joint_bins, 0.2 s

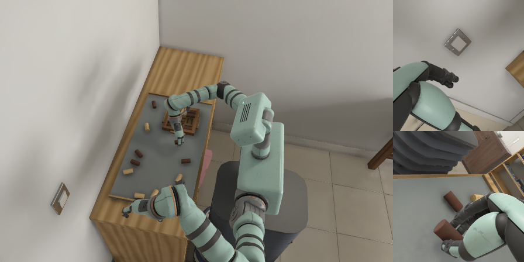R joints 44 62 -33 107 137 -101 -39, 408 -211 62, 0 2 -100, -41 91 2, 17, tips 13 24 104, 18 54 105, 3 55 105. L joints 29 125 18 103 147 -98 59, 404 354 455, 0 0 -100, -100 0 0, 81, tips 13 10 103, 18 -89 104, 3 -90 105. Torso joints 205. Base. Camera 242 696 1367, 6 -60 -80, -98 -18 7

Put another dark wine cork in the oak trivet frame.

101 149 152 124 151 138 109 9 128 128 128 127 127 128 128 128 128 128 128 128 128 128 128 128 255 128 128 128 128 128 128 128 128 128 128 128 128 128
